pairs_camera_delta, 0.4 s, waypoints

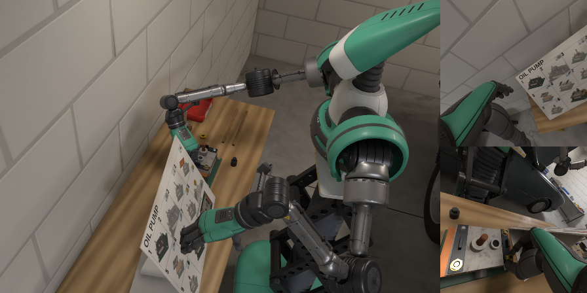R -112 49 1493, -11 74 66, 64 56 -52, 4, tips 16 32 125, 16 59 125, 6 43 69, -10 41 62, -21 40 56. L -17 216 943, -11 74 67, 99 14 0, 96, tips 15 12 123, 21 -106 124, 4 -106 125, -13 -107 122, -28 -104 102. Base. Camera 1132, 11 -74 -67

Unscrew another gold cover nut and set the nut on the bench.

R: position x=+0 y=+0 z=+0 rotation rx=+0.2 ry=+0.1 rz=-0.2 grip=+3 thumb thumb_x=+0 thumb_y=-1 thumb_z=+0 index index_x=+0 index_y=+2 index_z=+0 middle middle_x=+0 middle_y=+0 middle_z=+1 ring ring_x=+0 ring_y=+0 ring_z=+0 little little_x=+0 little_y=+0 little_z=+0 | L: position x=+0 y=+0 z=+0 | base forward=+0 left=+0 turn_left=+0.0
